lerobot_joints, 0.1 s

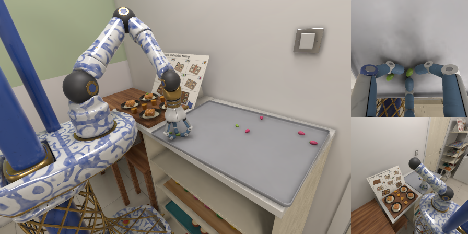R joints -25 52 -61 136 78 45 23, 340 -146 4, 1 0 -100, -48 -88 0, 26, tips 0 -21 133, 18 10 132, -18 10 133. Torso joints 586. Base. Camera -90 -699 460, 55 70 -46, 75 -65 -11
{"j1.pos": -25.4, "j2.pos": 52.4, "j3.pos": -60.9, "j4.pos": 135.7, "j5.pos": 78.2, "j6.pos": 45.3, "j7.pos": 23.3, "grip.pos": 18, "thumb_x.pos": 0.0, "thumb_y.pos": -20.7, "thumb_z.pos": 132.8, "index_x.pos": 18.1, "index_y.pos": 10.3, "index_z.pos": 132.3, "middle_x.pos": -18.1, "middle_y.pos": 10.3, "middle_z.pos": 132.6, "t1.pos": 586.4, "forward.pos": 0.0, "left.pos": 0.0, "turn_left.pos": 0.0}

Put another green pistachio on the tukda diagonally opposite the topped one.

{"j1.pos": -25.3, "j2.pos": 52.4, "j3.pos": -60.8, "j4.pos": 135.8, "j5.pos": 78.3, "j6.pos": 45.2, "j7.pos": 23.1, "grip.pos": 17, "thumb_x.pos": 0.0, "thumb_y.pos": -18.8, "thumb_z.pos": 132.8, "index_x.pos": 17.2, "index_y.pos": 9.8, "index_z.pos": 132.3, "middle_x.pos": -16.6, "middle_y.pos": 9.8, "middle_z.pos": 132.6, "t1.pos": 586.4, "forward.pos": 0.0, "left.pos": 0.1, "turn_left.pos": 0.0}
